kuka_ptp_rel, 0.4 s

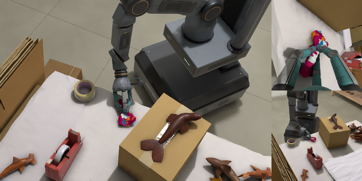R joints 2 62 115 86 66 -134, 544 188 417, 26 80 -54, 91 -1 42, 1, tips 0 -9 148, 8 4 149, -7 4 149. Torso joints 147. Camera 906 801 1708, -30 -45 -84, -89 46 7

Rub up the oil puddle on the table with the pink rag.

PTP_REL {A1 -3.65, A2 0.19, A3 -1.30, A4 3.19, A5 -0.73, A6 1.44}
GRIP(47.5)
